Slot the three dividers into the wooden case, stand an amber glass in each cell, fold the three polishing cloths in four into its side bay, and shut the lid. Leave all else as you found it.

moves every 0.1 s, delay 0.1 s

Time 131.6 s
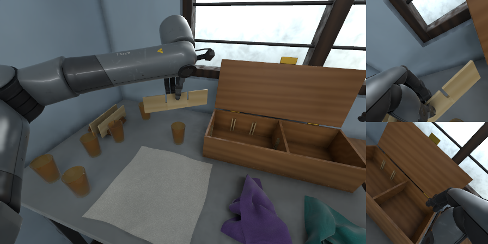C534 R610555319500600500513500599096t517487622i529606623m506607625r482607621e622534212 L497562381500600500513500401000t517462623i524446625m506447624r487450621e420534316 E517534

L543500489500516500500
L544502489500516500500
L544503489501515499500
L543505489501514499500e523501507
L542507488501512499500e524501506
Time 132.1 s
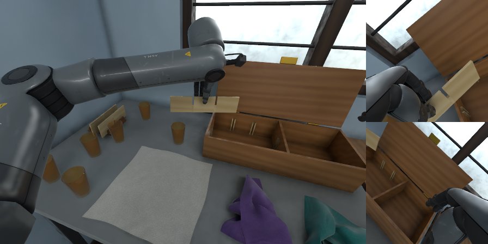C534 R610555319500600500513500599096t517487622i529606623m506607625r482607621e622534212 L522564375500600500484500401000t518462623i524446625m506447624r487450620e432535321 E517534

L543509488501512499500e525503506
L543511489501512499500e525504505
L541510490502511499500
L537509490502510499500
L531507491501509499500
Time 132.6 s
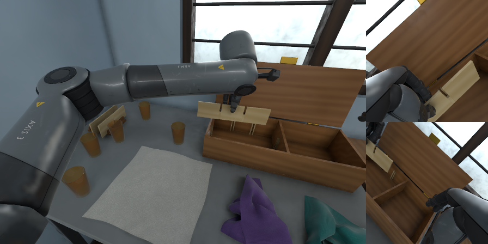C534 R610555319500600500513500599096t517487622i529606623m506607625r482607621e622534212 L545569369501600503463503407000t518462623i524446625m506447624r487450620e446537323 E517534

L526506493501507499500
L520505495501505499500
L511503497
hold
hold
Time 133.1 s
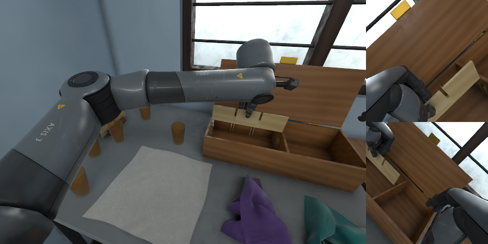C534 R610555319500600500513500599096t517487622i529606623m506607625r482607621e622534212 L554572366502600504456504410000t518462623i524446625m506447624r487450620e453539324 E517534

hold
L500501500
Lt502475490r500503498
L501502500
L501503501
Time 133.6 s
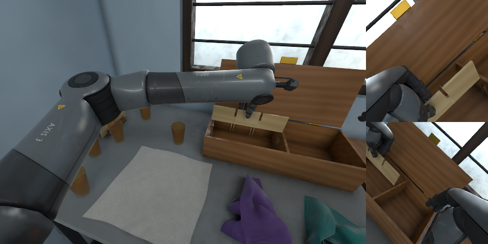C534 R610555319500600500513500599096t517487622i529606623m506607625r482607621e622534212 L554572366502600504456504410000t517462623i524446625m506447624r487449620e453539324 E517534

L500504501
L500504500
L500505500
L500506500
L500505500
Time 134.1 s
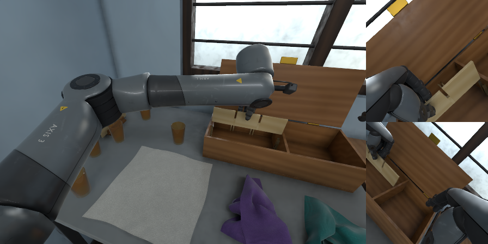C534 R610555319500600500513500599096t517487622i529606623m506607625r482607621e622534212 L554575367502600504456504410000t517462623i524446625m506447624r487449620e453541324 E517534

L500505499
L500505499
L499504500
L499503500
L500502500
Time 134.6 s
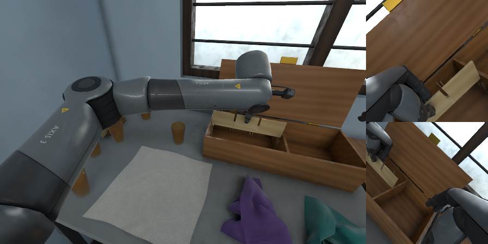C534 R610555319500600500513500599096t517487622i529606623m506607625r482607621e622534212 L554577367502600504456504410000t517462623i524446625m506447624r487449620e452542324 E517534

L500501500
hold
hold
L500501500
L500503500
L500505500
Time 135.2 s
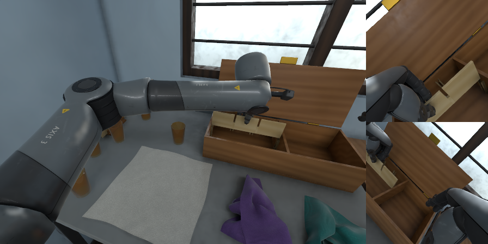C534 R610555319500600500513500599096t517487622i529606623m506607625r482607621e622534212 L554579367502600504456504410000t517462623i524446625m506447624r487449620e452542324 E517534

L500506499e499499500
L500507499
L500506500
L499507500
L500507500
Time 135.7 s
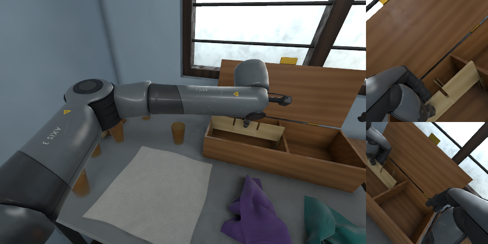C534 R610555319500600500513500599096t517487622i529606623m506607625r482607621e622534212 L554583367502600503456504410000t517462623i524446625m506447624r487449620e452543325 E517534

L500507500
L500506499t503476489i499518492r500503499
L500506499
L500505500
L499504500
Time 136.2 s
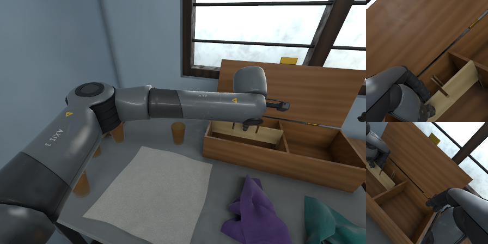C534 R610555319500600500513500599096t517487622i529606623m506607625r482607621e622534212 L554586367502600504456504410000t517462623i524445625m506447624r487449621e452545325 E517534

L499502500
L500501500
L500500500
hold
hold
L500501500
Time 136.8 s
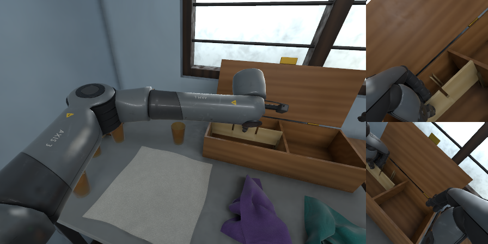C534 R610555319500600500513500599096t517487622i529606623m506607625r482607621e622534212 L554587367502600504456504410000t517462623i524445625m506447624r487449621e452546325 E517534

L500503500
L500506500
L500507499
L499507499
L499507500
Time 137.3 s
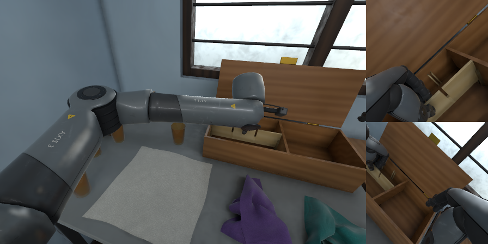C534 R610555319500600500513500599096t517487622i529606623m506607625r482607621e622534212 L554590367502600504456504410000t517462623i524445625m506447624r487449621e452547325 E517534

L500507500
L500507500
L500507500
L500507499
L500506499
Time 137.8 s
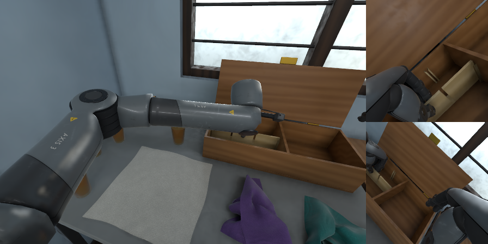C534 R610555319500600500513500599096t517487622i529606623m506607625r482607621e622534212 L554594367502600504456504410000t517462623i524445625m506447624r487449621e452549325 E517534

L500505500
L500504500
L499503500
hold
hold
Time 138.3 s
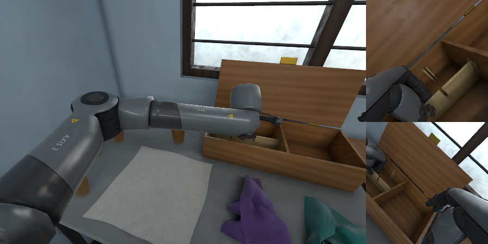C534 R610555319500600500513500599096t517487622i529606623m506607625r482607621e622534212 L554596367502600504456504410000t518462623i524445625m506447625r487449621e451550325 E517534

hold
Lt501488496i499509497m500503499r500502499
Lt500501500i500501500m500501500r500501500
Li500499500m500499500r500499500
Lt500501500i500499500m500498500r500498500
Lt500501500i500498500m500497500r500497500
Lt500502500i500497500m500497500r500497500
Lt500509500i501491499m500491500r499493499
Li501491499m500491500r499488500
Lt499505500i501494499r499490500
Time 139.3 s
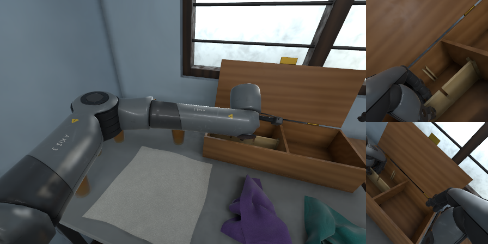C534 R610555319500600500513500599096t517487622i529606623m506607625r482607621e622534212 L554596367502600504456504410013t518469623i525438625m506439625r487443620e451550325 E517534

Li500498500
hold
hold
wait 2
L500494500
L500487500e500490499
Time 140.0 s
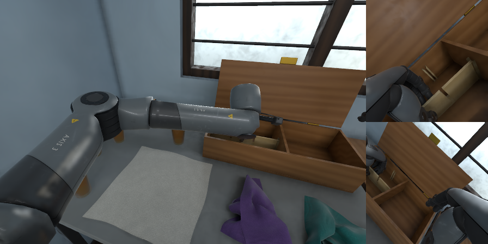C534 R610555319500600500513500599096t517487622i529606623m506607625r482607621e622534212 L554596367502600504456504410021t517472623i525434625m506435625r486435621e452550325 E517534

L498480500
L495476500
L490473502
L485469503
L478470505500498500500
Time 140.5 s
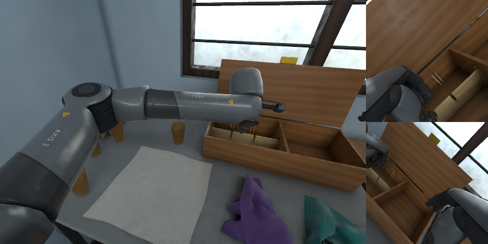C534 R610555319500600500513500599096t517487622i529606623m506607625r482607621e622534212 L551583367502600504456504410021t517472623i525434625m506435625r486434621e448543324 E517534

L473475507500495500500
L468482509499490500500e479489496
L464489511499486501500
L461494512499484501500
L460497513499483500500
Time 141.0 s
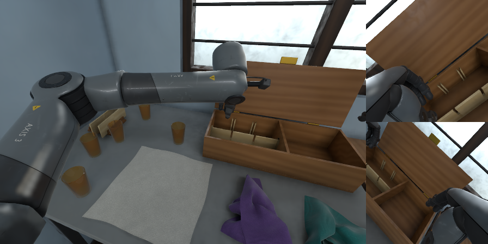C534 R610555319500600500513500599096t517487622i529606623m506607625r482607621e622534212 L534573372501600503472504404021t517472623i525434625m506435625r486434621e437539323 E517534

L459497513500483500500
L460497513500484500500e480495494
L460497513499484500500
L459497512499484501500
L459498513499483501500
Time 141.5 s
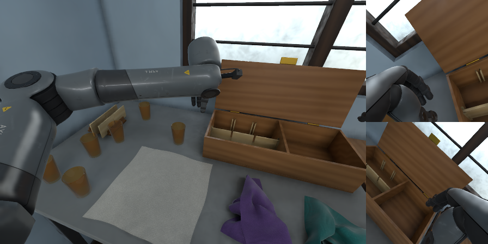C534 R610555319500600500513500599096t517487622i529606623m506607625r482607621e622534212 L511571379501600503504502400021t517472623i525434625m506435625r486434621e425538319 E517534

L460498513499483500500
L459497513500484500500
L459497513500484501500e487496493
L460497513499484501500
L460497513499484500500
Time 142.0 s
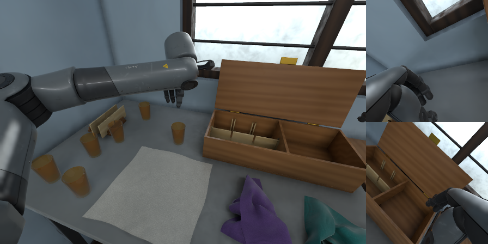C534 R610555319500600500513500599096t517487622i529606623m506607625r482607621e622534212 L488570386500600502535501406021t517472623i525434625m506435625r486434621e418537316 E517534

L459497513500483500500
L459498513500483501500
L459498513499484501500
L459498513499484500500e494496495
L459498513500484500500
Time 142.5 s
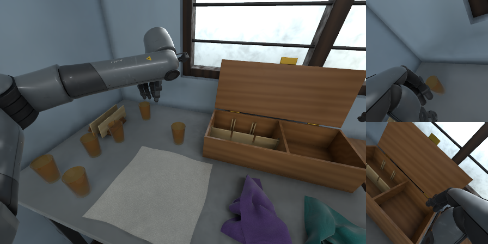C534 R610555319500600500513500599096t517487622i529606623m506607625r482607621e622534212 L465569393500600500563500422021t517472623i525434625m506435625r486434621e413536313 E517534

L459499514500484500500
L457503515500486501500
L457507516501489502500
L457509517501491502500
L457510518501492501500
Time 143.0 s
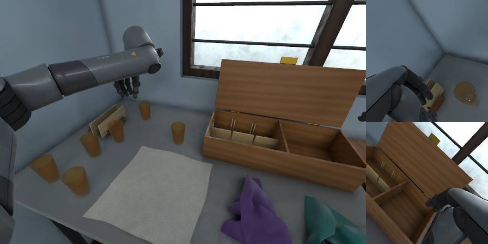C534 R610555319500600500513500599096t517487622i529606623m506607625r482607621e622534212 L442570402499600500581501441021t517472623i525434625m506435625r486434621e411538312 E517534

L456511518501492501500
L457512518501492502500e501503501
L462514516502492502500
L469514513502493502500
L478517508501496501500
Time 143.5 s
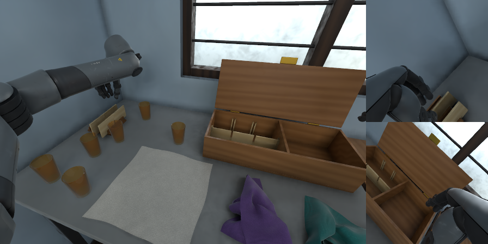C534 R610555319500600500513500599096t517487622i529606623m506607625r482607621e622534212 L419577411497600501589503454021t517472623i525434625m506435625r486434621e411542313 E517534

L488517505
L494517502
L499514500
L500508500
hold
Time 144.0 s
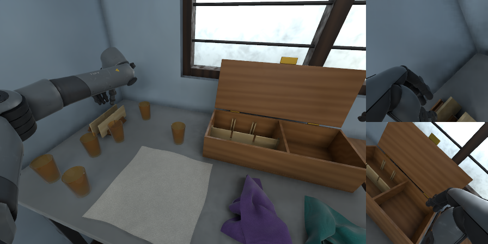C534 R610555319500600500513500599096t517487622i529606623m506607625r482607621e622534212 L414586413496600502590504456021t517472623i525434625m506435625r486434621e410545313 E517534

hold
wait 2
L500503500500499500500
L500507500500498500500
L500510500500496500500
L501511501500496500500
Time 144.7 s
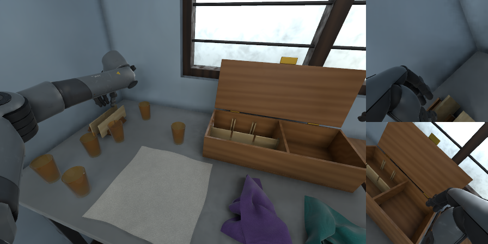C534 R610555319500600500513500599096t517487622i529606623m506607625r482607621e622534212 L414589413496600502591504459021t517472623i525434625m506435625r486434621e411546314 E517534

L501511501500497500500
L500511500
L500510500
L500509500
L500508500
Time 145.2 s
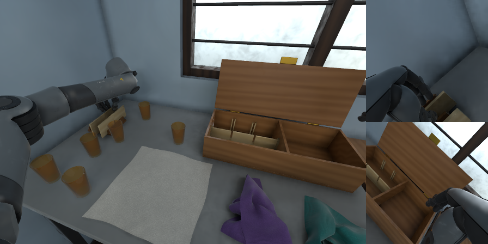C534 R610555319500600500513500599096t517487622i529606623m506607625r482607621e622534212 L414594414496600502592504462021t517472623i525434625m506435625r486434621e412548315 E517534

L500506500
hold
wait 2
Lt500495500i500505500m500506500r500505500
hold
Lt500495500i499505500m500506500
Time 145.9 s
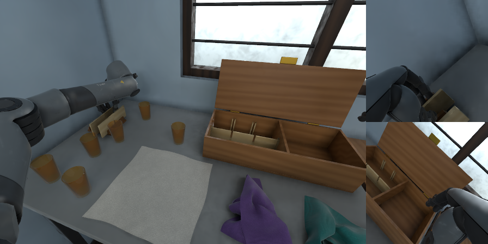C534 R610555319500600500513500599096t517487622i529606623m506607625r482607621e622534212 L414596414496600502592504462016t517470623i525436625m506437625r486437621e412549315 E517534

Lt500496500i499506500m500506500r500505500
Lt500496500m500506500r500505500
Lt500496500i499506500m500506500r500505500
Lt500496500i499506499m500505499r500505500
Lt500496499i500503499m500502499r501507500
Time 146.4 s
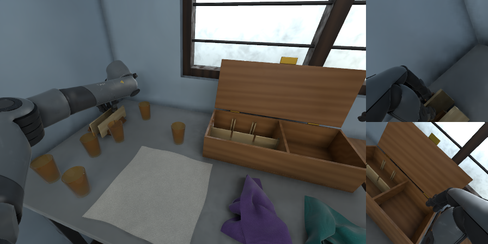C534 R610555319500600500513500599096t517487622i529606623m506607625r482607621e622534212 L414596414496600502592504462003t517464624i524444625m506446625r487444621e412549315 E517534

Lt502486495i499507497m500504498
Lt503476489i499512494m500506496
Lt503474488i499515493m500507496r500504498
Lm500509496r500505498
hold
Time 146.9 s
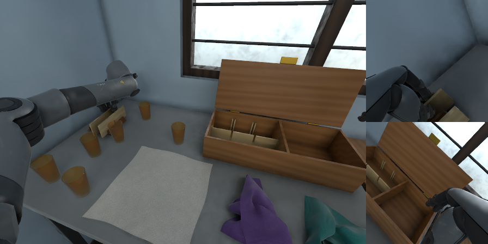C534 R610555319500600500513500599096t517487622i529606623m506607625r482607621e622534212 L414596414496600502592504462000t517462623i524445624m506447624r487449621e412549315 E517534

hold
Li499515494m500508496
L500498500
L500495500
L500492499
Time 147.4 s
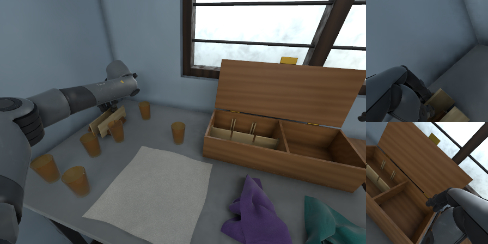C534 R610555319500600500513500599096t517487622i529606623m506607625r482607621e622534212 L414595414496600502592504462000t517462623i524445625m506447625r487449621e412549315 E517534

L500490499
L500488500
L500487500e502492500
L501485500
L500480500
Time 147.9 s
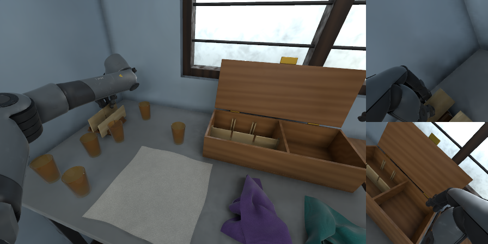C534 R610555319500600500513500599096t517487622i529606623m506607625r482607621e622534212 L414588414496600502592504462000t517462623i524445625m506447625r487450621e412545315 E517534

L500478500
L500476500
L500476500
L500477500
L500480500
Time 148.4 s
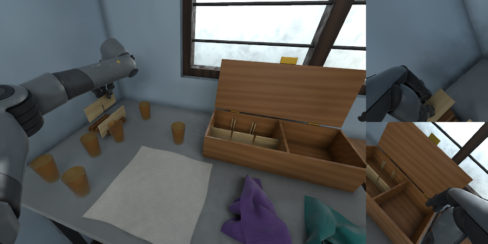C534 R610555319500600500513500599096t517487622i529606623m506607625r482607621e622534212 L414576414497600502592504462000t517462623i524445625m506447625r487450621e414542315 E517534

L500484500
L500490500
hold
hold
hold
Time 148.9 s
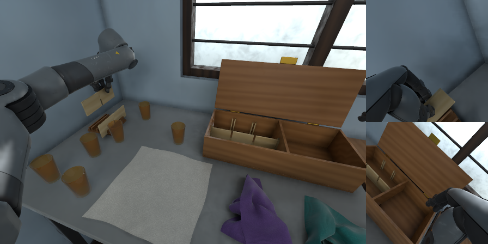C534 R610555319500600500513500599096t517487622i529606623m506607625r482607621e622534212 L414571414497600502592504462000t517462623i524445625m506447625r487450621e416540316 E517534

L510497494500504500500t503476490r500505497
L521494488499509500500
L528492484499513499500e485492489
L532492482499516499500e484491487
L534492481499517499500t503475489i499516493r500503499e486493488
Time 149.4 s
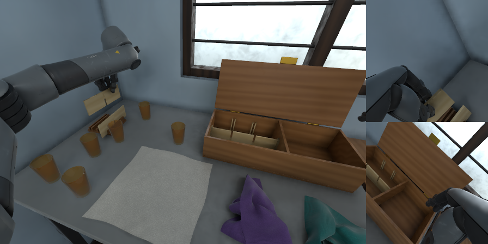C534 R610555319500600500513500599096t517487622i529606623m506607625r482607621e622534212 L426568407497600502583503445000t517462623i524445625m506448625r487450620e409538311 E517534

L535492481498518498500e489494490
L536492481498518498500
L536491481499517499500
L535492481499517499500
L534493482499518498500r500505498
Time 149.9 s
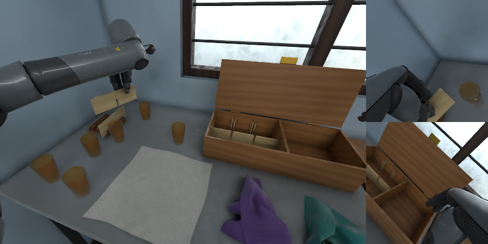C534 R610555319500600500513500599096t517487622i529606623m506607625r482607621e622534212 L446564397499600501560501420000t517462623i524445625m506447625r487450621e404535306 E517534

L531496485499518499500
L528497486499517500500
L527498488499517499500
L526499488499518499500
L525499488500518500500e498496497
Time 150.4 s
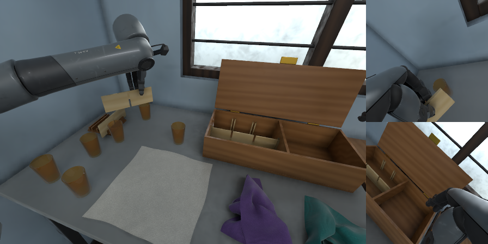C534 R610555319500600500513500599096t517487622i529606623m506607625r482607621e622534212 L462562389500600500530500405000t517462623i524445625m506448625r487450621e403535305 E517534

L525499488500518500500
L525499488500518499500
L525499489500517499500
L525499489499517499500
L526499489499518500500
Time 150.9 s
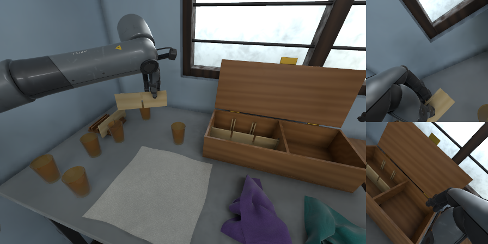C534 R610555319500600500513500599096t517487622i529606623m506607625r482607621e622534212 L476562383500600500496500400000t517462623i524445625m506448625r487450621e403534304 E517534

L526499488500518500500
L525499488500517500500
L525499488500517499500
L525499489500518499500
L525500489500518500500e506498504
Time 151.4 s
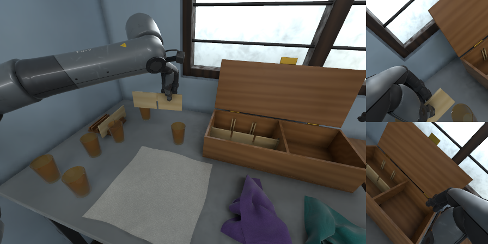C534 R610555319500600500513500599096t517487622i529606623m506607625r482607621e622534212 L490561376500600500463500407000t517462623i524445625m506448625r487450621e405535307 E517534

L526500489500517500500
L526500490500517500500
L526501490499518500500
L526501490499518499500
L526500491500517499500
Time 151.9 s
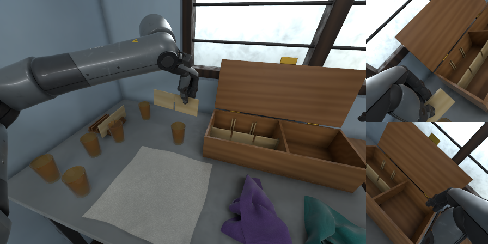C534 R610555319500600500513500599096t517487622i529606623m506607625r482607621e622534212 L505562370500600500434500425000t517462623i524445625m506448625r487450621e410535311 E517534

L526501491500517500500
L526501490500518500500
L526501491500518499500e516501509
L526501491500517499500
L526501491500517500500
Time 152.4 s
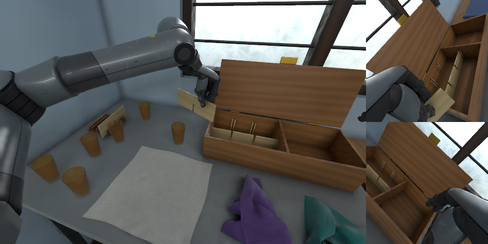C534 R610555319500600500513500599096t517487622i529606623m506607625r482607621e622534212 L519562365500600500412500452000t517462623i524445625m506448625r487450621e419537316 E517534

L526501491500517500500
L526501491500517500500
L526501490500518500500
L526501490500518499500
L526501491500517499500
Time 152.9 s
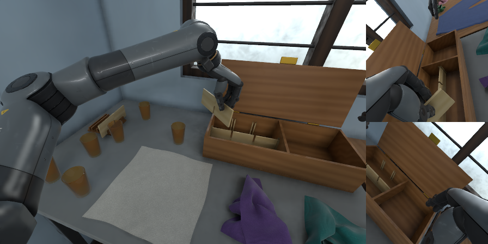C534 R610555319500600500513500599096t517487622i529606623m506607625r482607621e622534212 L534563360500600500401500484000t517462623i524445625m506448625r487450621e432539322 E517534

L526503491500517500500e528501506
L525504491500517500500
L524505491500517498500
L523507492500517497500
L521509493500518496500
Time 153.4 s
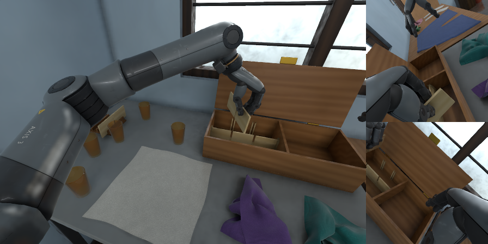C534 R610555319500600500513500599096t517487622i529606623m506607625r482607621e622534212 L548566355502600499402502517000t517462623i524445625m506448625r487450621e447542324 E517534

L520510493500517496500
L518509494500515497500
L516508495500513498500
L513506495500510498500
L510504496500507499500
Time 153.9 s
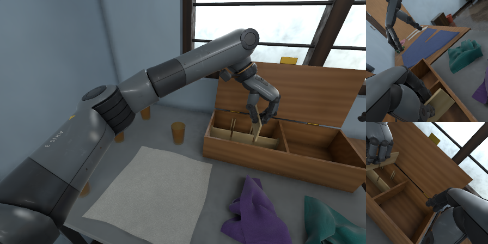C534 R610555319500600500513500599096t517487622i529606623m506607625r482607621e622534212 L557570352507600498410508543000t517462623i524445625m506448625r487450621e459547324 E517534

L505502498
hold
hold
hold
L500501500500500499500
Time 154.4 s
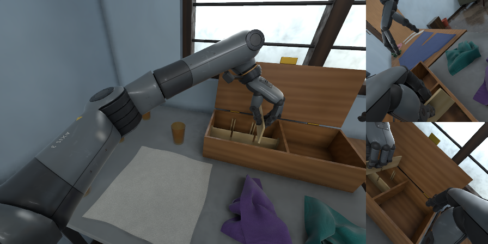C534 R610555319500600500513500599096t517487622i529606623m506607625r482607621e622534212 L559571352507600497411508546000t517462623i524445625m506448625r487450621e461547324 E517534

L501502501500501499500
L500502501t503476489m500507496r500505497
L500502500500501500500
L500504500
L501505500
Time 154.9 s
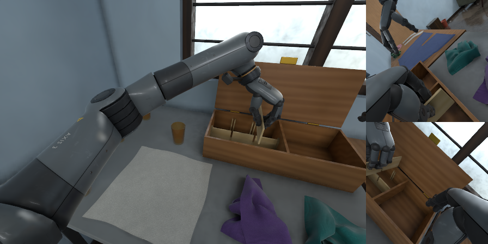C534 R610555319500600500513500599096t517487622i529606623m506607625r482607621e622534212 L559573352508600497412509547000t517462623i524445625m506448624r487451620e462548324 E517534

L500506501
L500506500e498498500
L499506500e496498500
L500505500e498503500
L500505500
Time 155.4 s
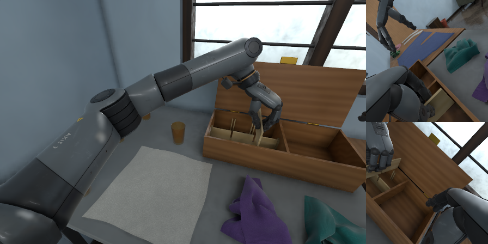C534 R610555319500600500513500599096t517487622i529606623m506607625r482607621e622534212 L559576352508600497412509547000t517462623i524445625m506448624r487451620e461549324 E517534

L500505499
L500504500t503476490m500506497r500503499
L500504500
hold
hold
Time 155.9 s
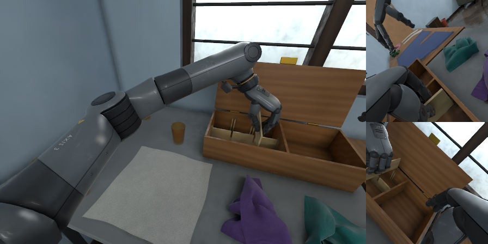C534 R610555319500600500513500599096t517487622i529606623m506607625r482607621e622534212 L559578352508600498412509547000t517462623i524445625m506448624r487451620e461550324 E517534

hold
L499499500
L499498500499501501500
L500498500498501501500
L500497499498501501500
L500497499498501501500
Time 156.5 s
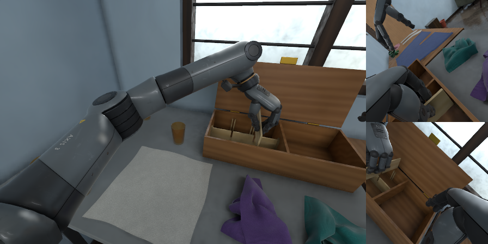C534 R610555319500600500513500599096t517487622i529606623m506607625r482607621e622534212 L559577352507600496413508548000t517462623i524445625m506448624r487451620e462549324 E517534

L500497499498501501500
L500496499498501502500
L500496500498501502500
L500498499498501501500
L499500499498500500500
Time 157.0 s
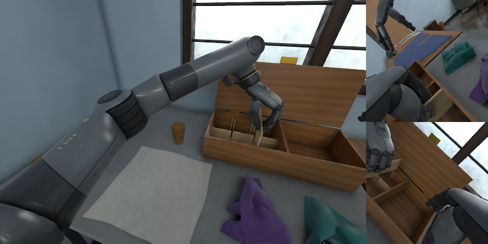C534 R610555319500600500513500599096t517487622i529606623m506607625r482607621e622534212 L559576351504600492413508549000t517462623i524445625m506448624r487451620e465548323 E517534

L499502500
L499504500499500501500
L500504499498500501500
L500504499498500501500
L500503500498500501500
